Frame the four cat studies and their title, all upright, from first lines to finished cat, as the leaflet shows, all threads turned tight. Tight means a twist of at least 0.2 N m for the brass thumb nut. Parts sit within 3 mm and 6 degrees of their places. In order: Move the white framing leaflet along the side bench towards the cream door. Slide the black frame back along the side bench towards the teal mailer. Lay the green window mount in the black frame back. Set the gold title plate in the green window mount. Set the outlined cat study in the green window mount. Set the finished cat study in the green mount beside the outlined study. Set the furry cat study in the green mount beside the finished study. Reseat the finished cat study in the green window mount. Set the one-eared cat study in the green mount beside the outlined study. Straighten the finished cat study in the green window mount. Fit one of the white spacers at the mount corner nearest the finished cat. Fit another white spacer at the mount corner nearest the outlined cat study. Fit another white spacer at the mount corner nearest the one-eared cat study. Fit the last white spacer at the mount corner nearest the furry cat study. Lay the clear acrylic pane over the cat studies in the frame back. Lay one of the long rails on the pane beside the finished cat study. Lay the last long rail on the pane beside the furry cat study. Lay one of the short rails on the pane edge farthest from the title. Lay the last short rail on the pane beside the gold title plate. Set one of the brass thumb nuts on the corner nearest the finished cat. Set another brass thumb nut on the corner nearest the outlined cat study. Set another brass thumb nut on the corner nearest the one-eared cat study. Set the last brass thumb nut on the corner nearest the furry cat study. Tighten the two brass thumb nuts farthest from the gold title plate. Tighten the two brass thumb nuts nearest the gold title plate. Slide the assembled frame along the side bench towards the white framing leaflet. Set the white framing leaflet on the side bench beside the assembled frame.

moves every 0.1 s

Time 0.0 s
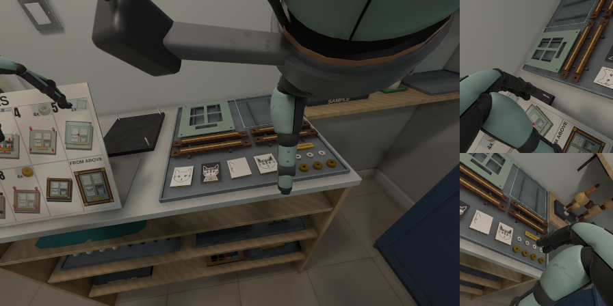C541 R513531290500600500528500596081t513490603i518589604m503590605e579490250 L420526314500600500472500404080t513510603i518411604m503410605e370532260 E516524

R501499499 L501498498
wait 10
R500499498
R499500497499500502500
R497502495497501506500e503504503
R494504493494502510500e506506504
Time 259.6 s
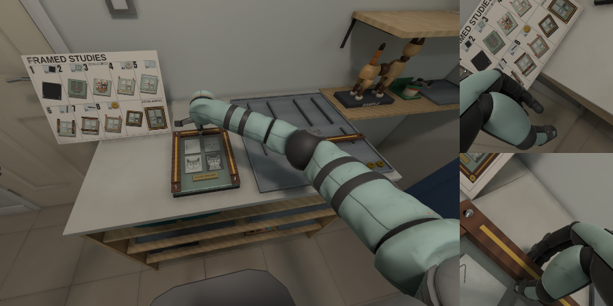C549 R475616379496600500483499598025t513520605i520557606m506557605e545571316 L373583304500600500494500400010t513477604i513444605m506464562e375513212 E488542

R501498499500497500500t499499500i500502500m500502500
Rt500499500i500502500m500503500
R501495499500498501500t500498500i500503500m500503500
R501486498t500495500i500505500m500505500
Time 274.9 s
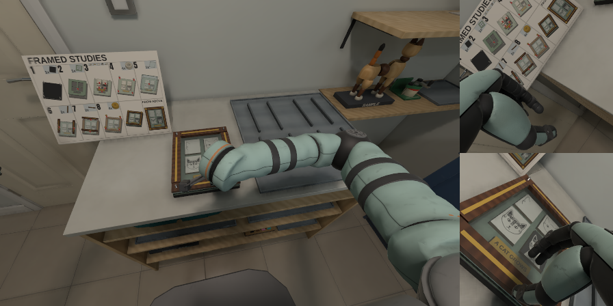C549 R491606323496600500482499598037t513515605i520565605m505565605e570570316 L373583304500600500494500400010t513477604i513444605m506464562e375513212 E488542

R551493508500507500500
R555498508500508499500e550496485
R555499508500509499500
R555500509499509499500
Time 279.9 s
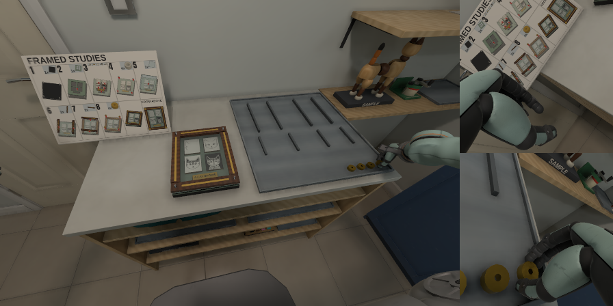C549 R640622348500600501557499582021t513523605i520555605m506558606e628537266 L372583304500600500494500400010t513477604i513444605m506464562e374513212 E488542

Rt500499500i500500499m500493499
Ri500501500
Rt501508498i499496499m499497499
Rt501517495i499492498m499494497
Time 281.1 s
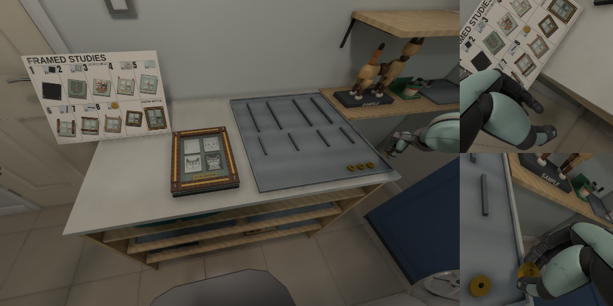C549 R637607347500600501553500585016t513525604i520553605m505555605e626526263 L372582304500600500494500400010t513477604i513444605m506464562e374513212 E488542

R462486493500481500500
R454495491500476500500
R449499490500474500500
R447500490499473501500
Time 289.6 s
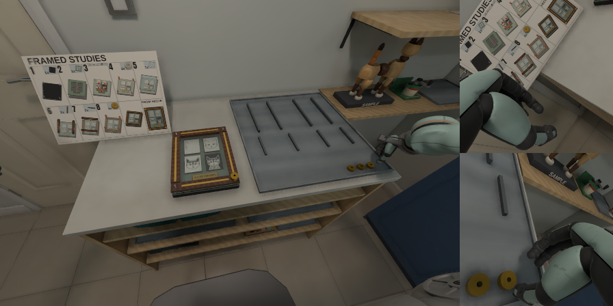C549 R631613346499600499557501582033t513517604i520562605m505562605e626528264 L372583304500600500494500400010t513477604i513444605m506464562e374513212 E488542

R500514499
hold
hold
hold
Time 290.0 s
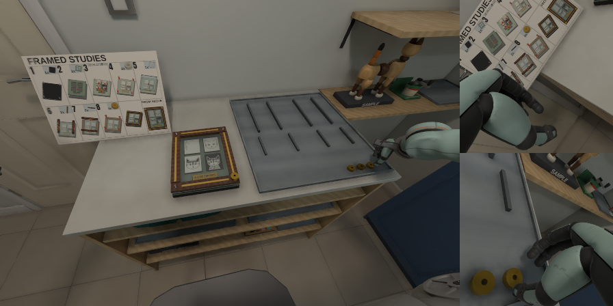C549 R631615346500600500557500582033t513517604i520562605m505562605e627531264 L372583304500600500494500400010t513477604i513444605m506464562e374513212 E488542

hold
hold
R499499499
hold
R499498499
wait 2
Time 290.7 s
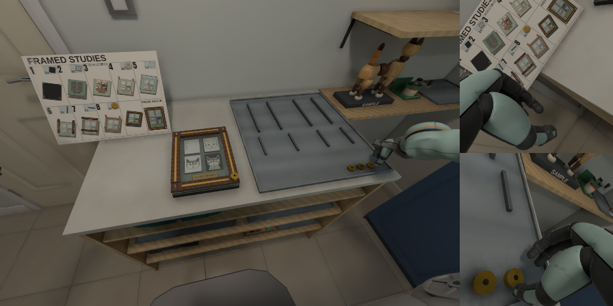C549 R630615346500600500557500582033t513517604i520562605m505562605e627531264 L372583304500600500494500400010t513477604i513444605m506464562e374513212 E488542

hold
R501505499
R501511499
R500513499
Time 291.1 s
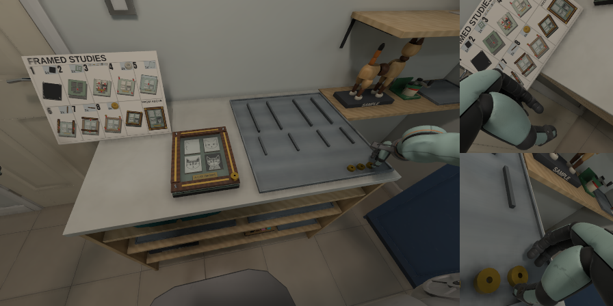C549 R630618346500600500557500582033t513517604i520562605m505562605e628533265 L372583304500600500494500400010t513477604i513444605m506464562e374513212 E488542

R500511499
R500509499
R500506499
hold
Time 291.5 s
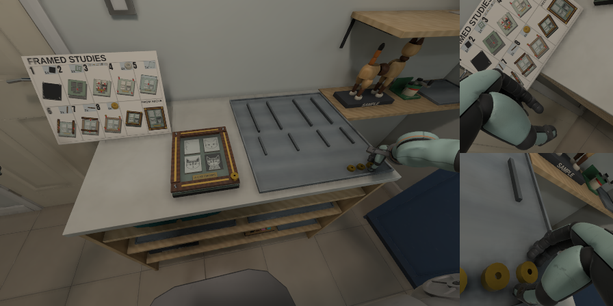C549 R630623346500600500557500582033t513517604i520562605m505562605e628537266 L372583304500600500494500400010t513477604i513444605m506464562e374513212 E488542

R500499499
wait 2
Rt500505500i500496500m500495500
hold
Rt500505500i500496500
Rt500505500i500496500m500495500
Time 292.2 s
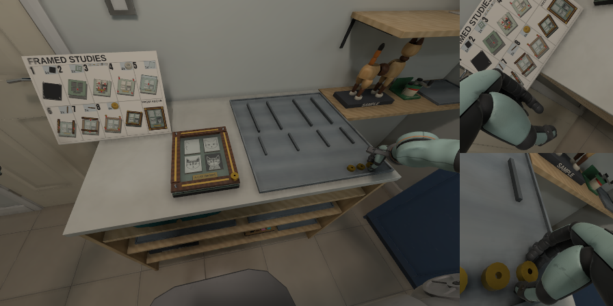C549 R630623346500600500557500582026t513520605i520558605m505557605e628537266 L372583304500600500494500400010t513477604i513444605m506464562e374513213 E488542

Rt500505500i500496500m500495500
Rt500505500i500496500m500495500
Rt500503500i500496500m500499500
Rt500501500i500496501m500501500
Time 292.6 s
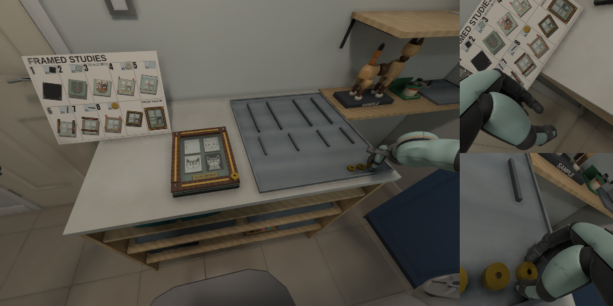C549 R630622346500600500557500582020t513521605i520554605m505554606e628537266 L372583304500600500494500400010t513477604i513444605m506464562e374513213 E488542

Rt500504499i499500500m500499499
Rt501511497i499498499m500494498
Rt502518495i499494498m500491497
Rt502520494i499492497
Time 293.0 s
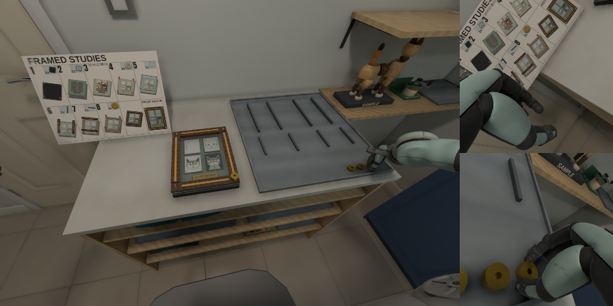C549 R630623346500600500557500582018t513523605i520554605m506553605e628537266 L372583304500600500494500400010t513477604i513444605m506464562e374513212 E488542

R500493499t501515496i499493498m499493498
R500482499t501514496i499494498m499494498
R500471500
R499464500
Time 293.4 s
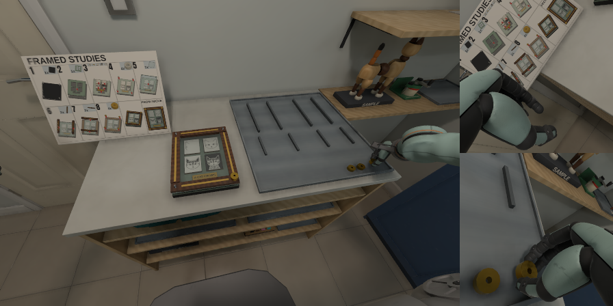C549 R630616346500600500557500582017t513524605i520554605m505553605e627532264 L372583304500600500494500400010t513477604i513444605m506464562e374513212 E488542

R490466501500496500500
R477473504500491500500
R464482509500486500500t501515496i499492498m500493497
R455491512500482500500t501517494i499492497m500492496
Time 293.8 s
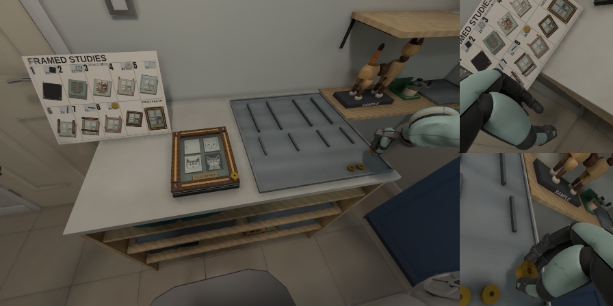C549 R621605348501600500547500589017t513524605i520554605m505553605e626526264 L372583304500600500494500400010t513477604i513444605m506464562e374513213 E488542

R450497513500480501500t500513496i499493498m500494497
R449499513500480501500t500514496m500493497
R448499513500480500500t501516495i498492498
R448498513500480500500t501514496i498493498
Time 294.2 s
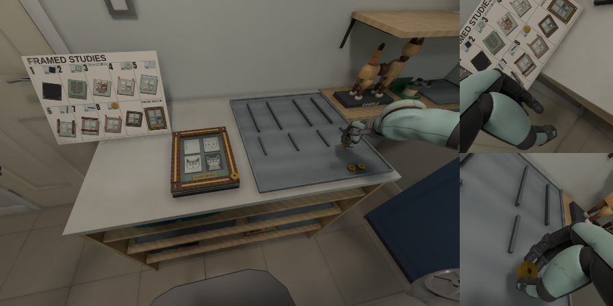C549 R599604355501600499518501598017t513524604i520554605m505553605e627537269 L372583304500600500494500400010t513477604i513444605m506464562e374513212 E488542

R448498513501479501500t501513496i499494498m500494498e495528522
R449499513501479501500
R449499513500480501500t501515495i499493497m499493497
R449498513500480501500t501517495i499492498m499492497
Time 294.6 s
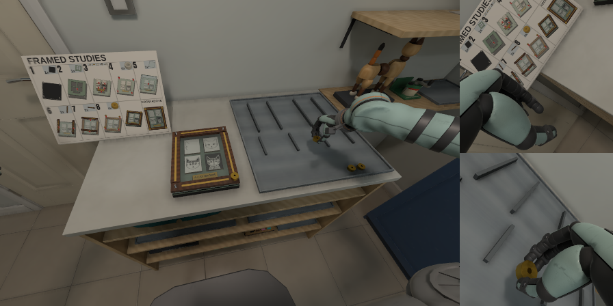C549 R576604361500600499487501599017t513524604i520554605m505553605e624549279 L372583304500600500494500400010t513477604i513444605m506464562e374513212 E488542

R449498513500480500500t501515496
R449499512500480500500t501516495
R449499512501480501500t501514496
R449498513501480501500t501517495i498492497
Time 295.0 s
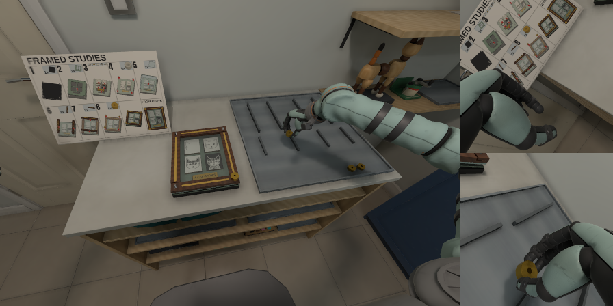C549 R556604366500600499461501592017t513524604i520554605m505553605e614559292 L372583304500600500494500400010t513477604i513444605m506464562e374513212 E488542

R449498513500480500500t501519494i498491497m500491496
R448498512500480500500
R449499512501480501500t501518494
R449498513501480501500
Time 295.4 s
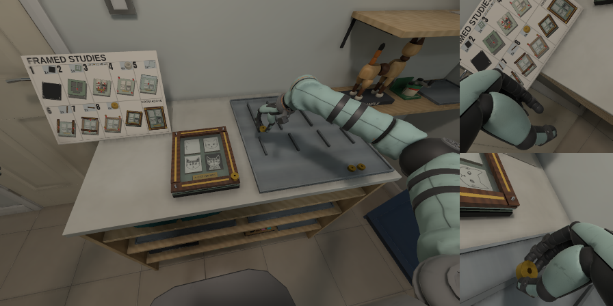C549 R531604373500600499432501573016t513524604i520554605m505553605e599565305 L372583304500600500494500400010t513477604i513444605m506464562e375513212 E488542

R449498513500480500500
R450498512500480500500
R451499512501480501500
R452500513501481501500
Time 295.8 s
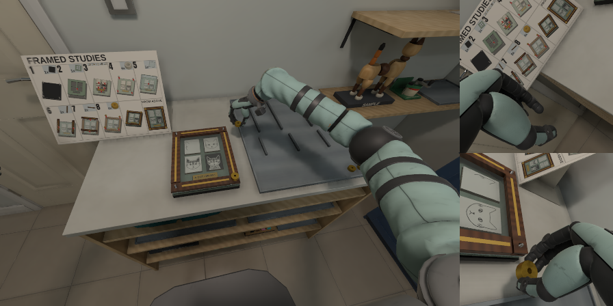C549 R508604380501600499412501548016t513524604i520554605m505553605e577567315 L372583304500600500494500400010t513477604i513444605m506464562e375513212 E488542

R462505510501485501500
R479513504501491500500
R493514501
R500507500
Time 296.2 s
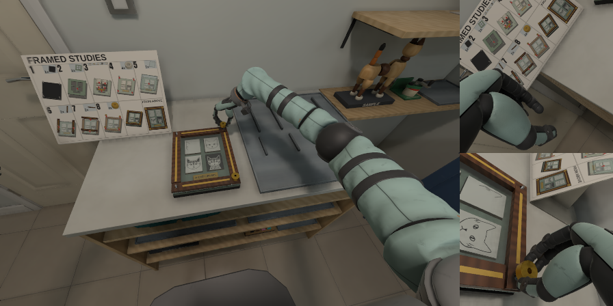C549 R497609383501600499406501534016t513524604i520554605m505553605e562568318 L373583304500600500494500400010t513477604i513444605m506464562e375513212 E488542

Rt500512497i499493498m500494498
hold
hold
Rt500513496
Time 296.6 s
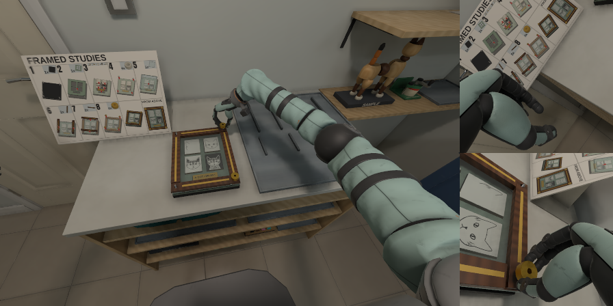C549 R497610383500600500406500534017t512524605i520554605m505553605e561568318 L372583304500600500494500400010t513477604i513444605m506464562e375513212 E488542

R502498499
R503498499
hold
hold
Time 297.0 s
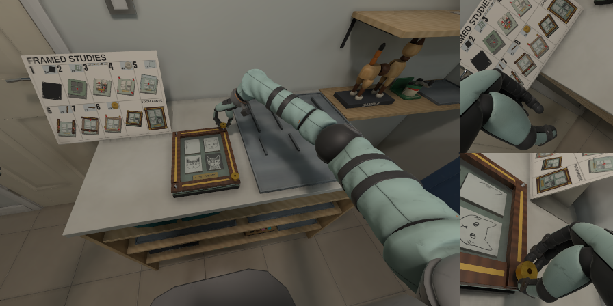C549 R497610383500600500406500535017t512524604i520554605m505553605e562568318 L372583304500600500494500400010t513477604i513444605m506464562e375513212 E488542

hold
R501499499501500501500
R501500498502500502500
R502502498
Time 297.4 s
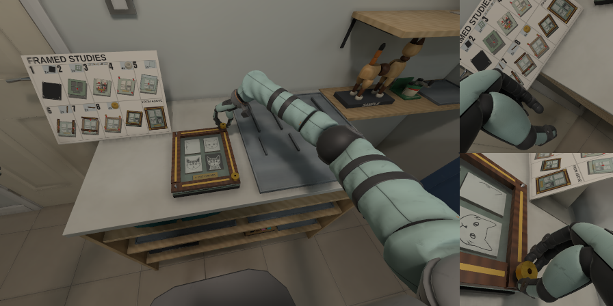C549 R497610383499600502406498535017t512524604i520554605m505553605e563569317 L372583304500600500494500400010t513477604i513444605m506464562e375513212 E488542

R502503499
R501504499
R501503499
R501501499
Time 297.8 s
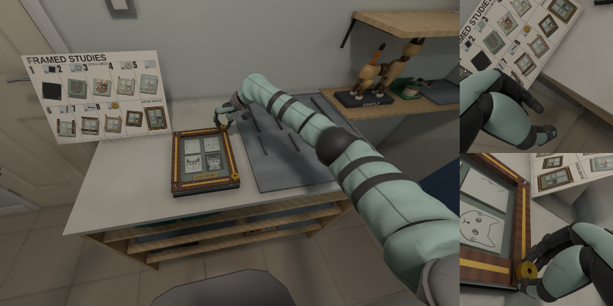C549 R497612383499600502406498535017t512524604i520554605m505553605e563570317 L372583304500600500494500400010t513477604i513444605m506464562e375513212 E488542

Rt502513497
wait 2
R501499498500506500500
R501499498500515500500t502514496m499493497
R501499499500528500500
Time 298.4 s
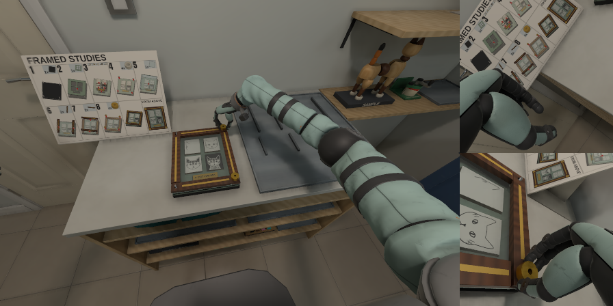C549 R497612383499600502410499544017t512523605i520553605m505553605e565570317 L372583304500600500494500400010t513477604i513444605m506464562e375513212 E488542

R502499499500541500500t503516495i499493497m500492496
R502499498500546500500t503518494i499492497m500491496
R501499498500548500500t502518494i499490497
R500499498500548500500
